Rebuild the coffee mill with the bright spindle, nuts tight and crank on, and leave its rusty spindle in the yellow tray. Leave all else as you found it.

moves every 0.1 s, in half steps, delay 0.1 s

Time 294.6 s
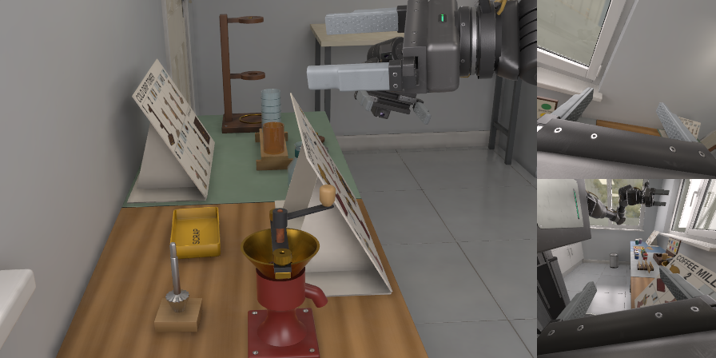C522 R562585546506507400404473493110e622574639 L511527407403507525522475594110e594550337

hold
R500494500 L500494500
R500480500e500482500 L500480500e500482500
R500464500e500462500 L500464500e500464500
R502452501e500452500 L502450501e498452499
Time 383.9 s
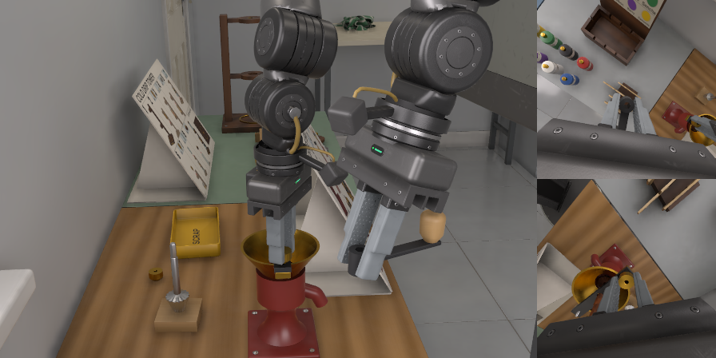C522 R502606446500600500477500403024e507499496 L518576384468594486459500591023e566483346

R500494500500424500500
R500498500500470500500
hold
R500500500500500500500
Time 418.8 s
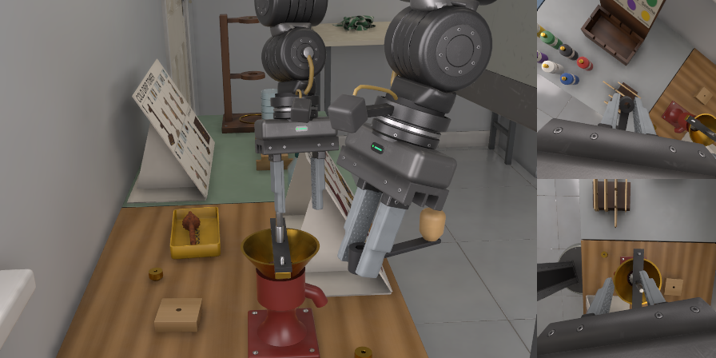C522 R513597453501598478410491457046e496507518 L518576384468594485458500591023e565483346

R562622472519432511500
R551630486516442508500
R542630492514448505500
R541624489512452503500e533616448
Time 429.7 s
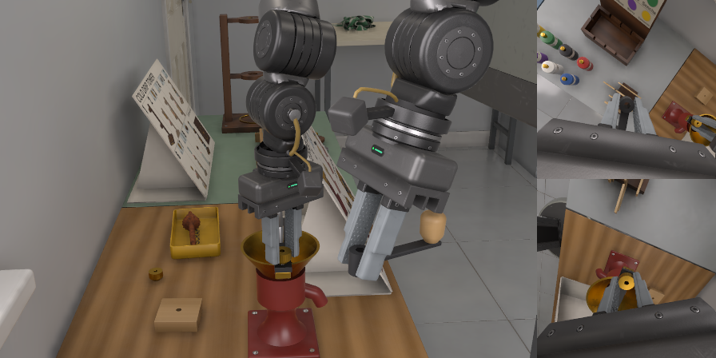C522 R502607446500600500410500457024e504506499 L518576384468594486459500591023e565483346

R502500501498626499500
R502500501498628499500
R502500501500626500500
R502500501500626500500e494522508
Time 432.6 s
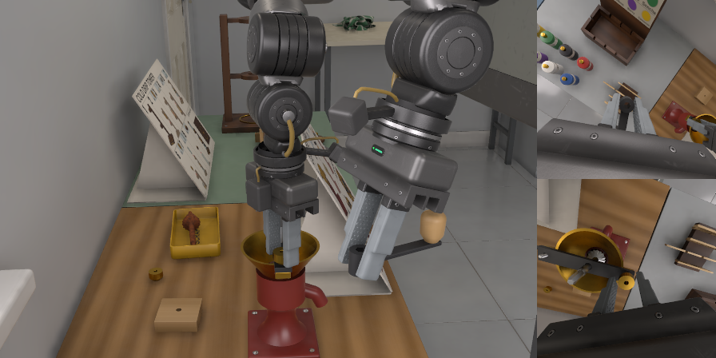C522 R502607446501600500553500415034e501516502 L518576384468594486459500591023e565483346

R500500500499404502500
R500500500499380502500e507464493
R502500501500376500500
R500498500500376500500
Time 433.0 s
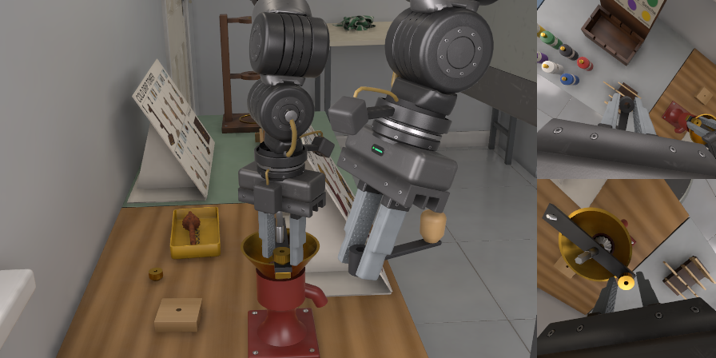C522 R502608446500600500594500466034e502510501 L518576384468594486459500591023e565483346

R500498500500374500500e513468485
R500500500500376500500
R499500502500374500500e508482491
R502500501500374500500e502498497
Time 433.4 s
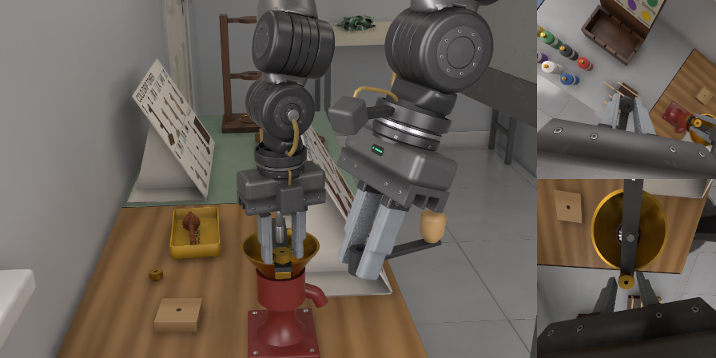C522 R502607446500600500585500552034e504504498 L518576384468594486459500591023e565483346

R502498501500374500500
R500498500500374500500e501498498
R499500502499374502500e499502502
R500500500500374500500e499502502
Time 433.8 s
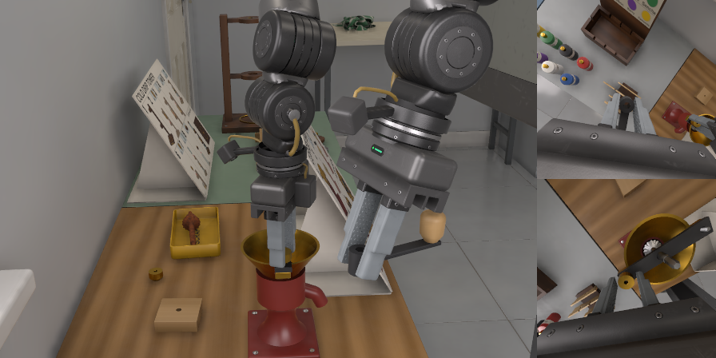C522 R502607446500600500512500599034e504504498 L518576384468594486459500591023e565483346

R499500502500376500500e500500500
R500500500500372500500e500500500
R500500500500374500500e499500502
R500498500500374500500e500500500
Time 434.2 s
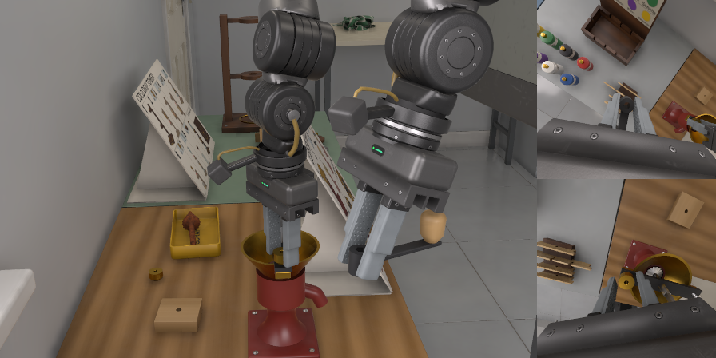C522 R502607446500600500430500572034e505504498 L518576384468594486459500591023e565483346

R500500500500374500500e499502502
R500500500500374500500e499502502
R500500500500374500500e500498500
R502500501500374500500e499500502
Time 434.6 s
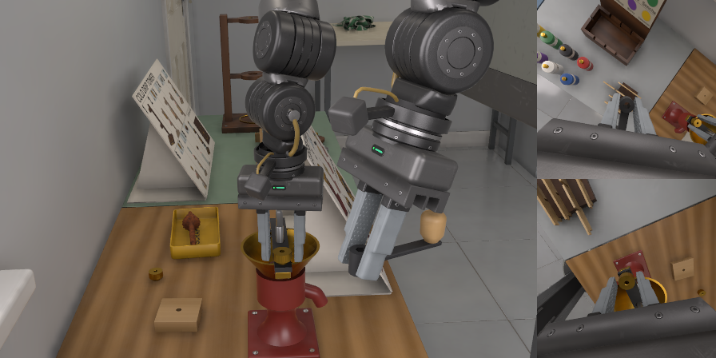C522 R502607446500600500400500490034e505504498 L518576384468594486459500591023e565483346

R502500501500384500466e499500502
R500500500500424500500
R500500500500470500500
hold
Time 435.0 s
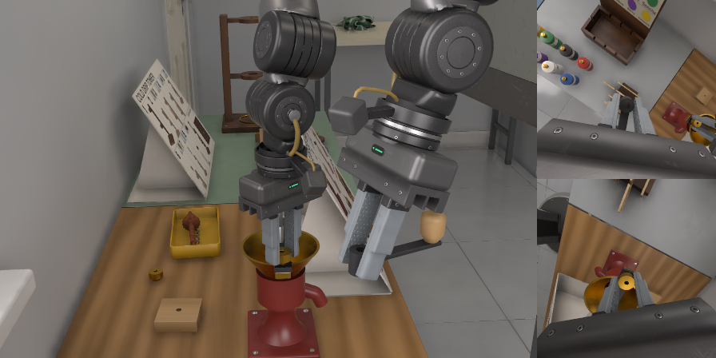C522 R502607446500600500428500431025e505504498 L518576384468594486459500591023e565483346

R502500501500508500500
R502500501500550500500
R502500501500596500500
R502500501500622500500
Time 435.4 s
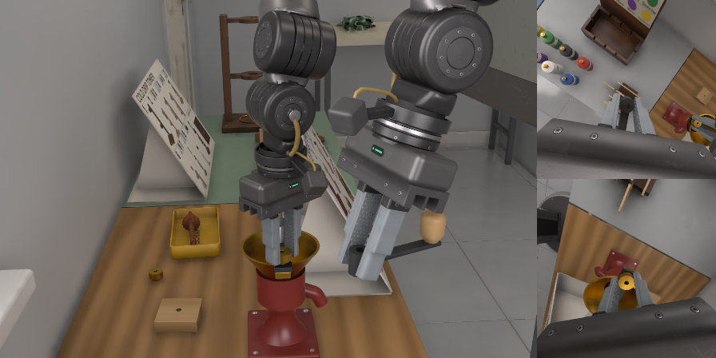C522 R502607446500600500415500448025e503506499 L518576384468594486459500591023e565483346

R502500501500626500500
R502500501500628500500
R502500501500628500500
R502500501500626500500e493516510
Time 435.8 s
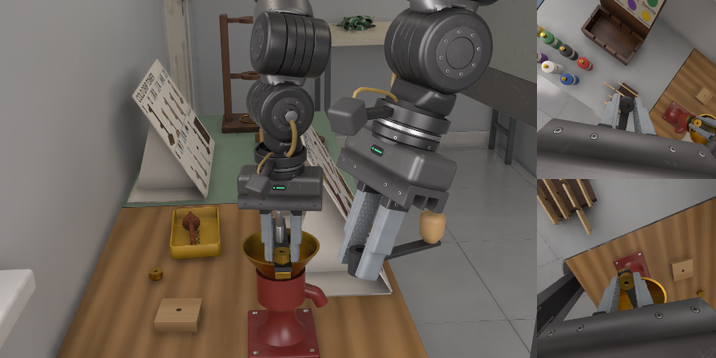C522 R502607446500600500406500534025e501513501 L518576384468594486459500591023e565483346

R502500501500626500500
R502500501500624500500e499502502
R502500501500626500500e499498502
R502500501500626500500e500496500
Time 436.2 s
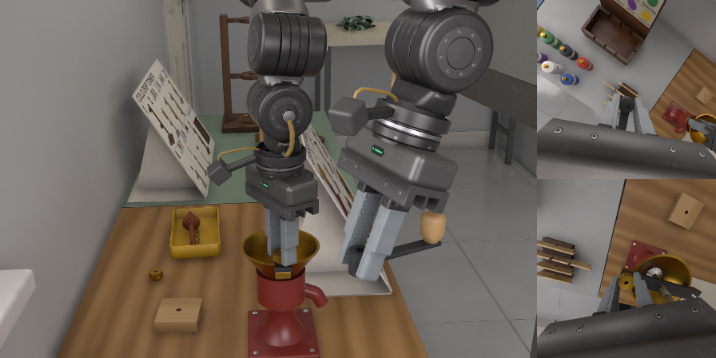C522 R502607446500600500467500594025e501514502 L518576384468594486459500591023e565483346

R502500501500628500500e500500500
R502500501500626500500e498504503
R502500501500626500500e499502502
R502500501500626500500e499502502
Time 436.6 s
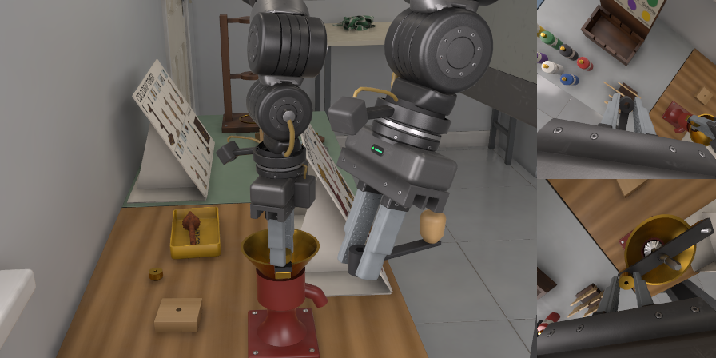C522 R502607446500600500554500584025e501515502 L518576384468594486459500591023e565483346

R502500501500624500500e500500500
R502500501500626500500e502494497
R502500501500626500500e500500500
R502500501500624500500e500500500
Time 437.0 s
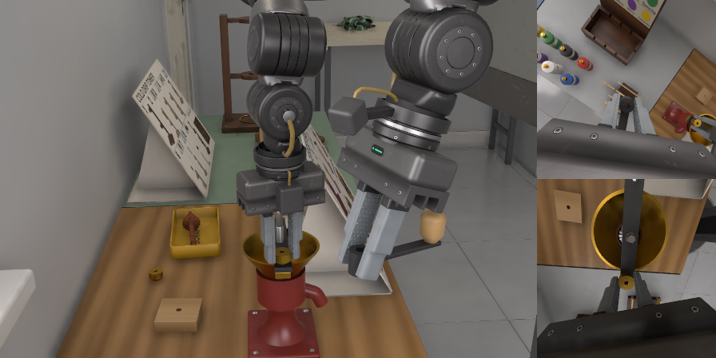C522 R502608446500600500599500510025e501514502 L518576384468594486459500591023e565483346

R502500501500626500500
R502500501500626500500e499504502
R500500500500618500500
R500500500500576500500e500502500
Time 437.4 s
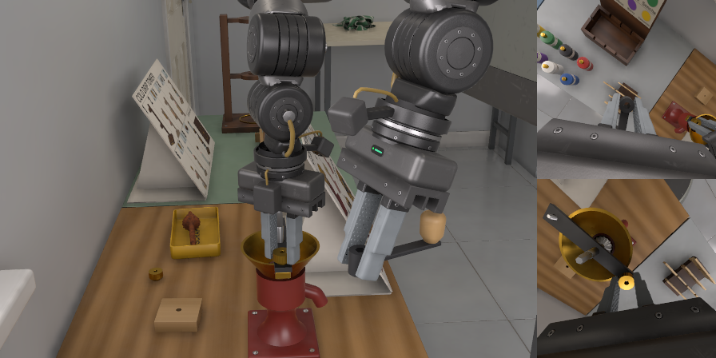C522 R502608446500600500571500430025e501516502 L518576384468594486459500591023e565483346

R500500500500532500500
hold
hold
R500500500500498500510
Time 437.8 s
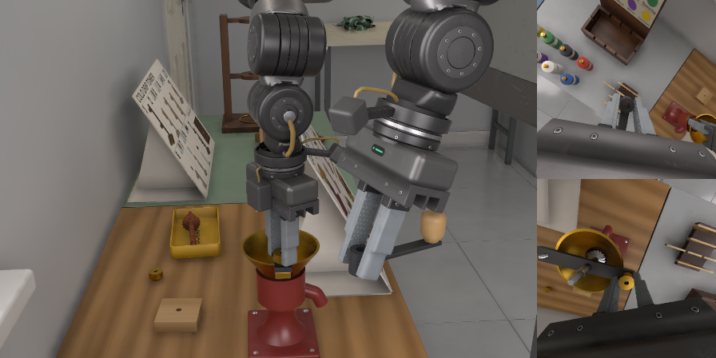C522 R502608446500600500552500415025e501516502 L518576384468594486459500591023e565483346

R500500500500498500509
R500500500500500500500
hold
R502498501500492500500
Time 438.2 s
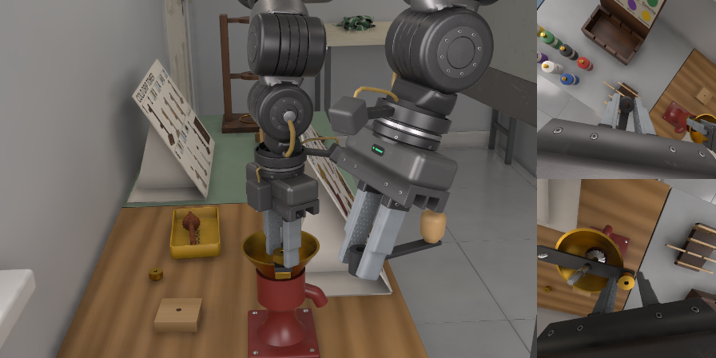C522 R502608446500600500553500415034e501516502 L518576384468594486459500591023e565483346

R502498501500450500500
R500500500500404500500
R500500500500380500500e508466491
R500500500500376500500
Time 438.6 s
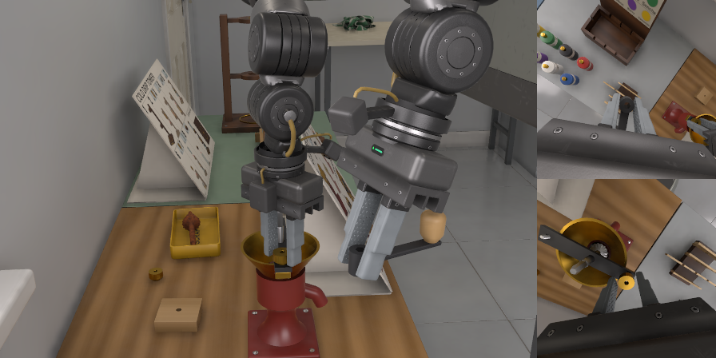C522 R502608446500600500584500446034e502512501 L518576384468594486459500591023e565483346

R500498500500374500500
R500498500500374500500
R502500501500372500500e514466483
R502500501500374500500e508476491
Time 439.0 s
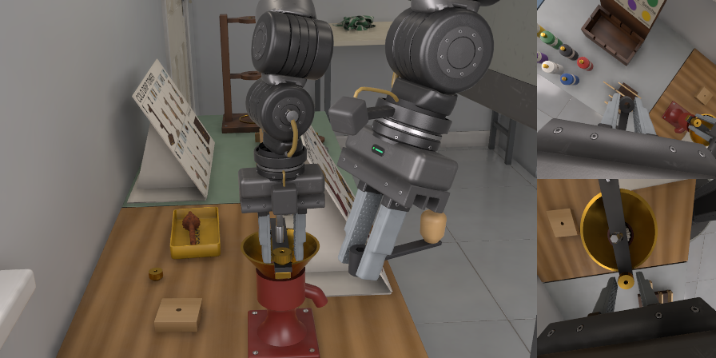C522 R502608446500600500595500532034e504506498 L518576384468594486459500591023e565483346

R500498500500374500500e503492495
R500500500500376500500e501500498
R499500502500376500500e499502502
R499500502500376500500e498502503
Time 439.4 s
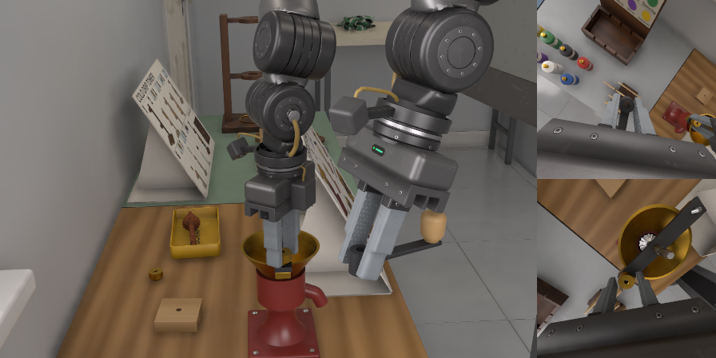C522 R502608446500600500534500594034e504504498 L518576384468594486459500591023e565483346

R500500500500376500500e500500500
R500500500500374500500e501500498
R502500501500374500500e499502502
R500498500500374500500
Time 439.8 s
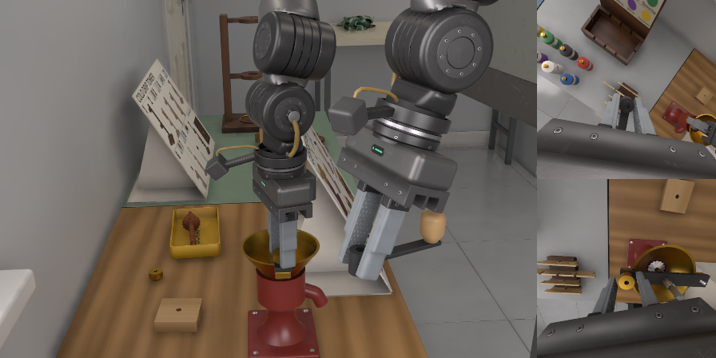C522 R502608446500600500448500585034e504505498 L518576384468594486459500591023e565483346

R500500500500374500500e501498498
R500500500500374500500e498502503
R500500500498374499500e498500503
R500500500500374500500e499500502
